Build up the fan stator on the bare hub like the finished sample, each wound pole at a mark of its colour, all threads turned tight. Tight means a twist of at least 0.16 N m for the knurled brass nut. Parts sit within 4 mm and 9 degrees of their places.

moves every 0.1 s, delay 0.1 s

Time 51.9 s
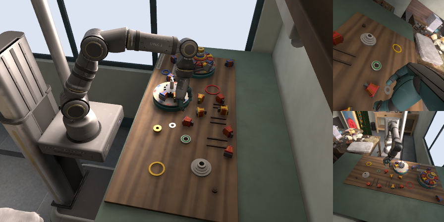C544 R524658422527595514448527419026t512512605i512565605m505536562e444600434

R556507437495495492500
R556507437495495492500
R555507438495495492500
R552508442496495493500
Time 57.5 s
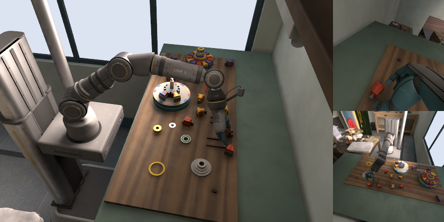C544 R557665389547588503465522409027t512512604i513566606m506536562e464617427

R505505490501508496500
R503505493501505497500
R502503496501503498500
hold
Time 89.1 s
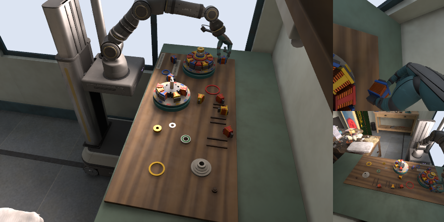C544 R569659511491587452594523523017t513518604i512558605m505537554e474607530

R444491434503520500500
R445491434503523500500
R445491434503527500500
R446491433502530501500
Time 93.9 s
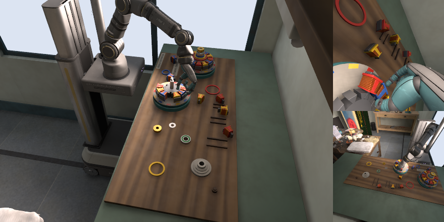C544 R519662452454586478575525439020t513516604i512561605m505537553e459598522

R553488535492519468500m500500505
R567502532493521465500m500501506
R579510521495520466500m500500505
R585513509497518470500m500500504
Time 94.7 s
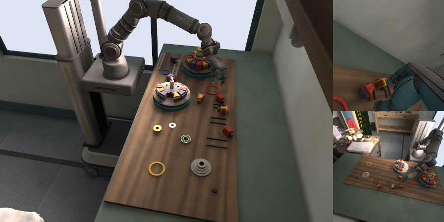C544 R560660464501597477549479415025t513513604i512566605m505537562e475608528

R524515496
R511509497
hold
R501501498500500499500
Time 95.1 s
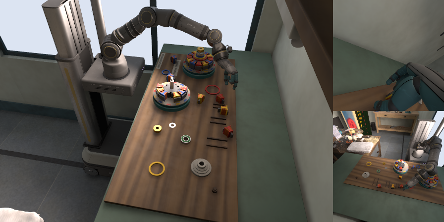C544 R572664463510597476541474412025t513513604i512566605m505537562e483616527

hold
R500501499
hold
B500496500
B500487500
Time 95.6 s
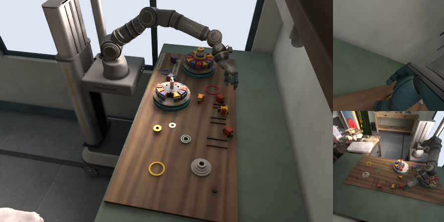C544 R572665463511597476541474412025t513513604i512566605m505537562e483617527

B500472500
B500457500
B500445500
B500437499
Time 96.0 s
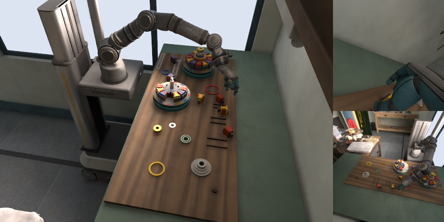C544 R570665452511597476541474412025t513513604i512566605m505537562e481617518

B499432499
B499432499
B500436500
B500443500
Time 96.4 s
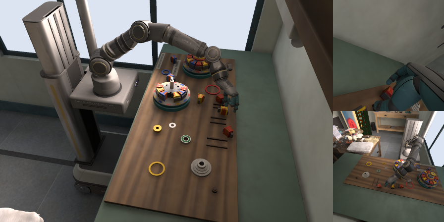C544 R565665425511597476540474412025t513513604i512566605m505537562e477616493

B500453500
B500467500
B500482500
hold
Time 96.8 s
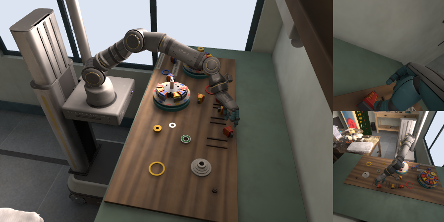C544 R562665408511597477540474412025t513513604i512566605m505537562e473616474

hold
hold
hold
hold
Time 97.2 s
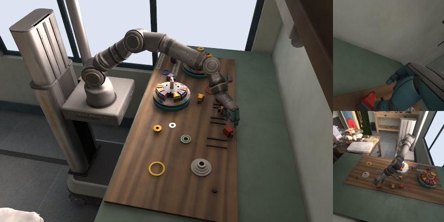C544 R562665408511597476540474412025t513513604i512566605m505537562e473616473

hold
R500502500
R500511502
R501522504500501500500t500503500i500497500
R501529504t500505500i500495500
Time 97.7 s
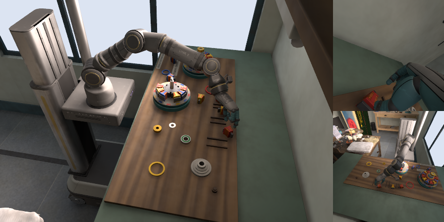C544 R562666409511597476540474412025t513513604i512566605m505537562e473617473

R501529503
R500520501t500504500i500495500
Rt500504500i500495500
Ri500499500
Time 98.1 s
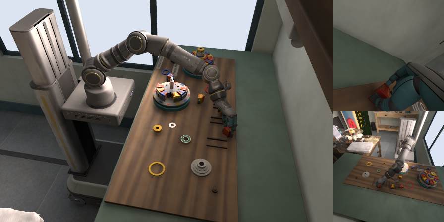C544 R563675410511597476540474412018t513518604i512561605m505537562e475619475

R500501500t500502500i501496500
Rt501507499i502489498m500500498
Rt501513497i502483496m500500497
Rt501514496i502482495
R500498500t501516496i502481495m500500497
R499487501500499500500m500500497
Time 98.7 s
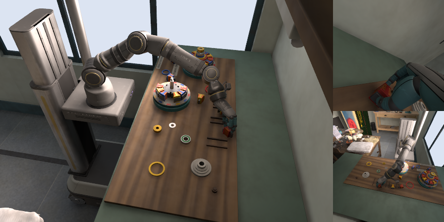C544 R563675410511596476540474412016t513520604i512560605m505537560e475619475

R495475503500497501500
R480468512501486503500i503483495m500500497
R461469523503474507500
R444474534504461509500
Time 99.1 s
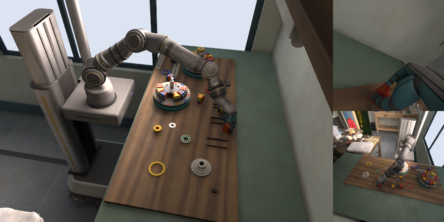C544 R561670411511597476543474413016t513520604i512559605m506537557e472616475

R437478540505455510500m500500498
R440482539505453509500
R447484535505454507500
R455485529504455506500m500501499
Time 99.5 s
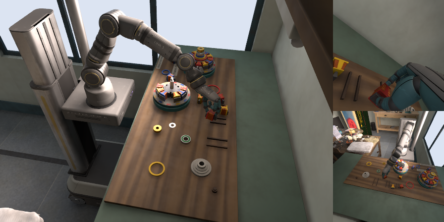C544 R543663422509599486578484439016t513519604i513559605m506537554e448597472

R462487524504456505500
R467488521505455504500
R471489520506452502500
R473488519507450500500
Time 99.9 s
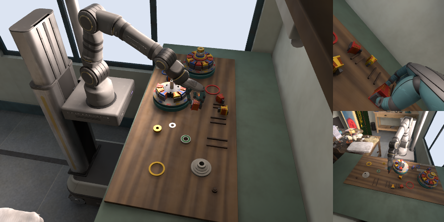C544 R530659431507600494598492482016t513519604i513559605m506538553e434593471

R474489518507448499500
R474489517507448498500t502517495m500500499
R473490516507447497500
R473491516508448496500
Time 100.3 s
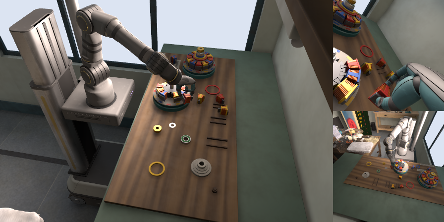C544 R521656437507600504593492535016t513519604i513559605m506538553e433593468

R472491516508448495500
R472492516508449494500
R473492516508449493500e514509479
R475495514507454493500
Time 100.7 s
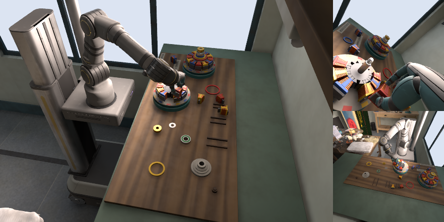C544 R512653443507599515560484579016t513519604i513559605m506538552e438595463

R482504511506465494500
R488512506504478496500
R494512503503489498500
hold
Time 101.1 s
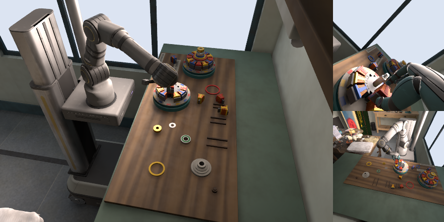C544 R505653447505597524521476595016t513519604i513559605m506538552e441597458

R499502500
hold
hold
Rt503517496
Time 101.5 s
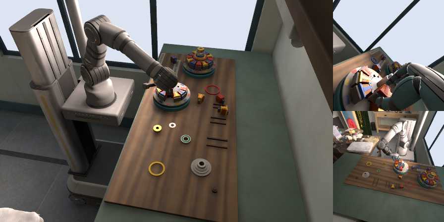C544 R505655448505597525517474595016t513519604i513559605m506538552e442598457

hold
R501499500
R501499501
hold
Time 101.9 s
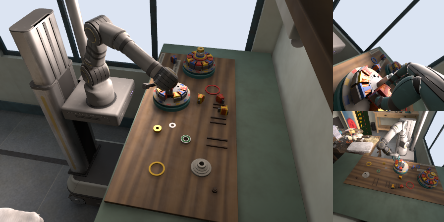C544 R505655448505597525517474595016t514519605i513559605m506538552e442598457

hold
R500499500
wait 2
R500500499
R500501497499498500500
R500502496499496501500
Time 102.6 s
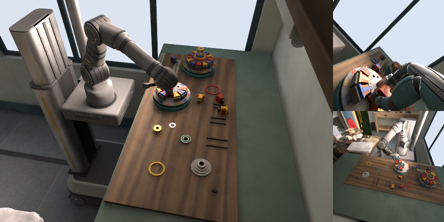C544 R505655448505597525517474595016t514519605i513559605m506538552e442598457

R500504496
R501505498
R500506499
R500506500
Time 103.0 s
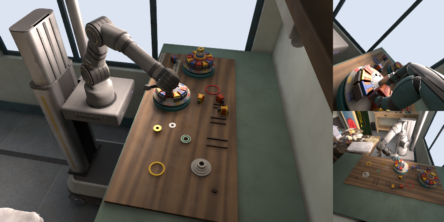C544 R505656447503597525514475596016t514519605i513559605m506538552e443599456

R500507500
R501507500
R501507500
R500506500t500517495
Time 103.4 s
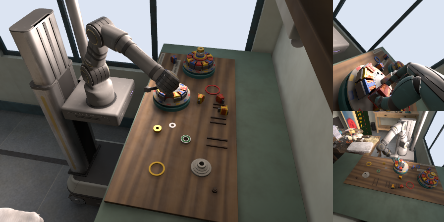C544 R505659447503597525514475596016t514519605i513559605m506538552e443599456

R500506500
R500506500
R500507500
R500507500
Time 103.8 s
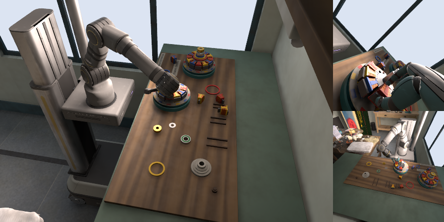C544 R505661447503597525514475596016t513519604i513559605m506538552e444599455

R500507500
R500506499
R500506499
R500506499
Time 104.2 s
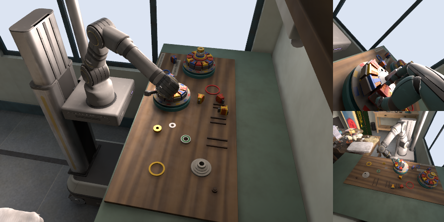C544 R505663447503597525514475596016t513519604i513559605m506538552e444599455

hold
hold
hold
hold
R500500500t501511498i501489498
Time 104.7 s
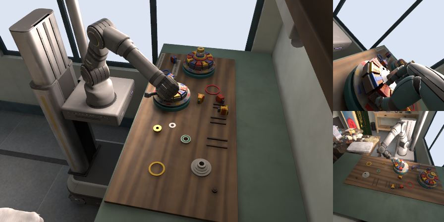C544 R505665447503597525514475596016t513519604i513559605m506538552e445600454

R500501500t500503500i500497500
Rt500499500i500501500
R501499500t500499500i500501500
R500488500t500498500i500502500
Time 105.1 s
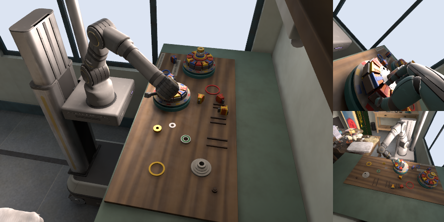C544 R505665447503597525514475596019t513518605i513560606m506538552e445600454

R502475501t500501500i500499500
R510459503496502501500t500497500i500503500
R522453507492504503500t500496500i500504500m500499504
R540469514484507505500m500498506
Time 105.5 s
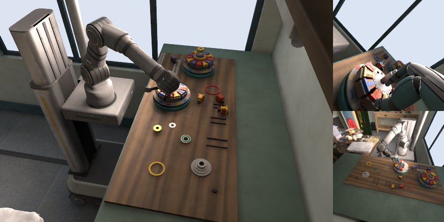C544 R506657447503597523515477596021t513516605i513562606m506538552e444599456

R556493520478509507500m500499507
R567515524473511507500m500500505
R570526525472511507500i500501500m500501504
R564529522474511505500
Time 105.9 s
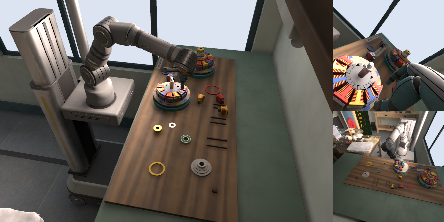C544 R523654452496600500525501597025t513513605i513565606m506536560e449600459

R553529519478509503500
R536528512485506501500m500500501
R520525507491503500500
R508518502
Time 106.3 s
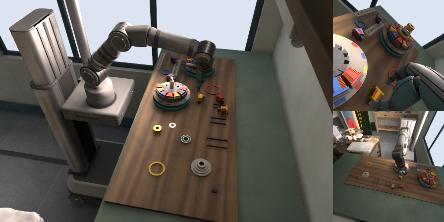C544 R539663458491597478533524591025t513513605i513566606m506537562e461607462

hold
hold
hold
hold
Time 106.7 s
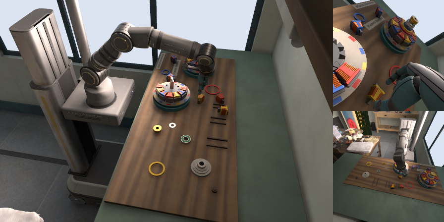C544 R540667458491597476533526591025t513513605i513566606m506537562e462608463

R501509499
R501519498t500503500i500496500
R501526498t500505500i500494500
R501525499i500494500
R500518500t499505500i500493500
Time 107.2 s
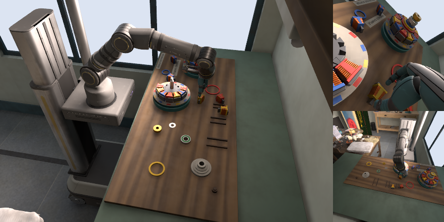C544 R540671458491597476533526591022t513515605i513563606m506537562e463608462

Rt499505500i500498500
Rt500503499i500496499
R500501499t501510498i501490498m500500498
Rt502516496i502484496m500500497
